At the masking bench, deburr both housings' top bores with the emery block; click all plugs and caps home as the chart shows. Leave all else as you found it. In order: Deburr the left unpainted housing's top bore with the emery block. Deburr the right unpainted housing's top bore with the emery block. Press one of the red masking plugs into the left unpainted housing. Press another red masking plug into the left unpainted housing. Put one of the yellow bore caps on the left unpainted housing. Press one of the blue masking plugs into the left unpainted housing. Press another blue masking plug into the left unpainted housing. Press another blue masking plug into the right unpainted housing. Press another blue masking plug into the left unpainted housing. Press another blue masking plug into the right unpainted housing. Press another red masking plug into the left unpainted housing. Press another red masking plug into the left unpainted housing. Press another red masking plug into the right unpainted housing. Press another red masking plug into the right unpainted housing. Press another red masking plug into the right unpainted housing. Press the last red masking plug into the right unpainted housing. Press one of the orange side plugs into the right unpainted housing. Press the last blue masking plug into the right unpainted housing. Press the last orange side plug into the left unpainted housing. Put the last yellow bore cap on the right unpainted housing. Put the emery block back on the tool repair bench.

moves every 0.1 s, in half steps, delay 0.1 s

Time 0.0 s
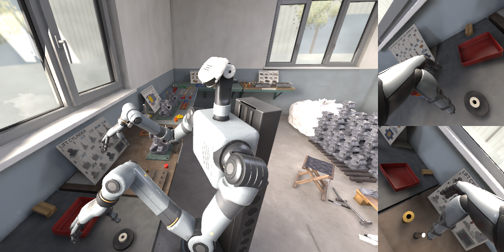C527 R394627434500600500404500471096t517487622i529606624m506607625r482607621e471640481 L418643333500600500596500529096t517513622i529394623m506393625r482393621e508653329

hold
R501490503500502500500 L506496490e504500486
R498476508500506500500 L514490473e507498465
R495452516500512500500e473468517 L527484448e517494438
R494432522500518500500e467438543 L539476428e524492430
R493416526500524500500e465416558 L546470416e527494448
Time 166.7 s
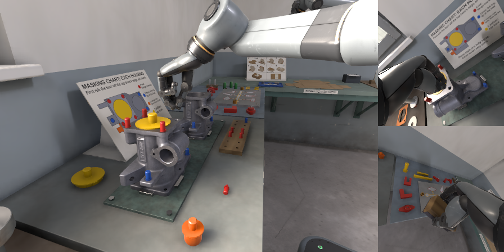C521 R613497540500600500446500584042t516515624i526573624m506573624r485573621e715470506 L487534385492600503594509468000t517459624i524448625m506449624r487459563e567496301

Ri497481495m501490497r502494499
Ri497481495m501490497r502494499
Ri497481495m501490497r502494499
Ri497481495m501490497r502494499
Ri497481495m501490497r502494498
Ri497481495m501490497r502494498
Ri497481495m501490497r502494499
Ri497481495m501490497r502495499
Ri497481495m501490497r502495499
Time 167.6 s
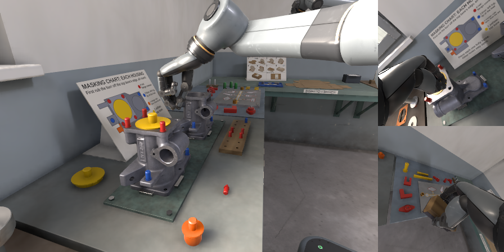C521 R613497540500600500446500584042t516515624i526573624m506573624r485573621e715470506 L487534385492600503594509468000t517459624i524448625m506449624r487459563e567496301

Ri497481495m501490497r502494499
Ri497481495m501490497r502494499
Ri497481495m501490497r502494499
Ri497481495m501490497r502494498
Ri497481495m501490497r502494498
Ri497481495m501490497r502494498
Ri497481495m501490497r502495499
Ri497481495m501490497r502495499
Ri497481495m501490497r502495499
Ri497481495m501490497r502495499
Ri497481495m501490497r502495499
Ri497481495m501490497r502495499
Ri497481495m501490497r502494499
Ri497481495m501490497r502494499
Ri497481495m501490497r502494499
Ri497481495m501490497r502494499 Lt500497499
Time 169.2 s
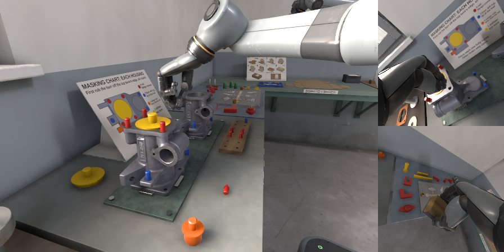C521 R613497540500600500446500584042t516515624i526573624m506573624r485573621e715470506 L487534385492600503594509468000t516459624i524448625m506449624r487459563e567496301

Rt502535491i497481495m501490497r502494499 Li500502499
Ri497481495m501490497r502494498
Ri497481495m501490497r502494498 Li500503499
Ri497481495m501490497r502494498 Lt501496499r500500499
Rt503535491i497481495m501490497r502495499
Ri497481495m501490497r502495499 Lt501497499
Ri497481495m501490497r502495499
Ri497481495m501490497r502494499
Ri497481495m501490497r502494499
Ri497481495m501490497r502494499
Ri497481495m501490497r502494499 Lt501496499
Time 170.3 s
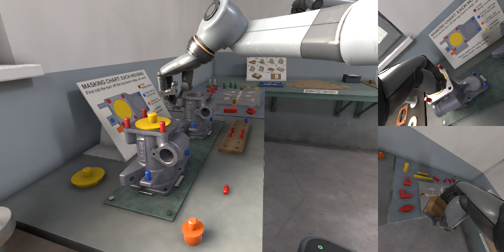C521 R613497540500600500446500584042t516515624i526573624m506573624r485573621e715470506 L487534385492600503594509468000t517459624i524448625m506449624r487459562e567496301

Ri497481495m501490497r502494499
Ri497481495m501490497r502494498 L503494499t500499500i500500499m500498500r500500501
Ri497481495m501490497r502494498 L506486496503500499500t500507500i501493500m500491500r500501503
Ri497481495m501490497r502494499 L523498482508496496500t500513500i501487501m500485501r500501504
Ri497481495m501490497r502495499 L543518466513492492500t500513500i501487500m500487500r500501504
Ri497481495m501490497r502495499 L556534451521490488500t500509500m500492500
Ri497481495m501490497r502494499 L563540445526488486500r500500501
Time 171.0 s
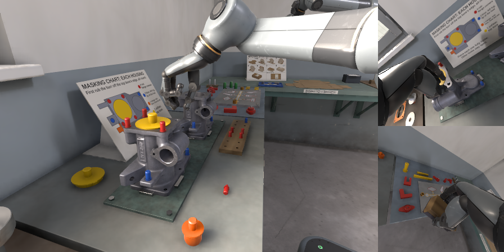C521 R613497540500600500446500584042t516515624i526573624m506573624r485573621e715470506 L494535381496599511596507472020t517471624i525435625m506435624r487460566e576506295

Ri497481495m501490497r502494499 L558550448526486486500
Ri497481495m501490497r502494499 L549558453526486486500
Ri497481495m501490497r502494498 L541566459527488484500
Ri497481495m501490497r502494498 L536572463527488484500
Ri497481495m501490497r502494499 L530576466527488484500
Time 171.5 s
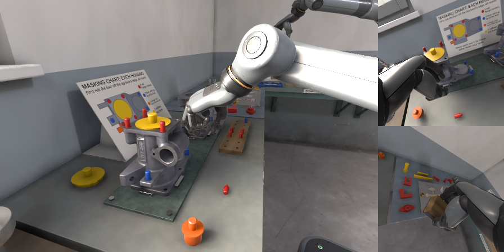C521 R613497540500600500446500584042t516515624i526573624m506573624r485573620e715470506 L508550369506593536599499484024t517473624i525433625m506433624r487460567e601523291

Ri497481495m501490497r502495499 L530580466528488484500
Ri497481495m501490497r502495499 L529580465526488486500
Ri497481495m501490497r502494499 L528580467524488485500
Ri497481495m501490497r502494499 L523568474519490487500
Rt504535491i497481495m501490497r502494499 L517548480513494494500
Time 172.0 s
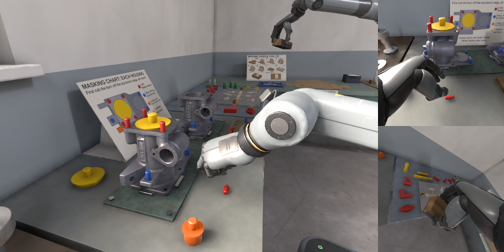C521 R613497540500600500446500584042t516515624i526573624m506573624r485573621e715470506 L516571361513580558599488494024t517473624i525433625m506433624r487460567e617531293

Ri497481495m501490497r502494498 L510526489
Ri497481495m501490497r502494498 L503510497501498498500
Ri497481495m501490497r502494499
Rt503535491i497481495m501490497r502495499 L500500500500500500500
Ri497481495m501490497r502495499
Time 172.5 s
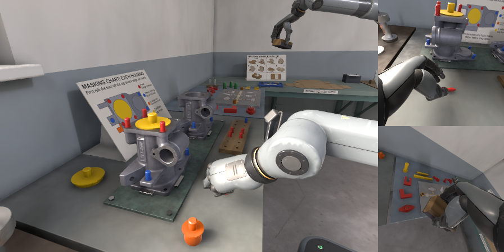C521 R613497540500600500446500584042t516515624i526573624m506573624r485573621e715470506 L517576359514578561599486496024t517473624i525433625m506433624r487460567e619532294

Ri497481495m501490497r502494499
Ri497481495m501490497r502494499
Ri497481495m501490497r502494499 Lt500503500i500496501m500502499
Ri497481495m501490497r502494499 Lt500513502i502485503m500513490
Ri497481495m501490497r502494498 Lt500526502i502474502m500521473
Ri497481495m501490497r502494498 Lt500533498i502473499m500520462
Ri497481495m501490497r502494498 Lt500526496i502478496m500507466
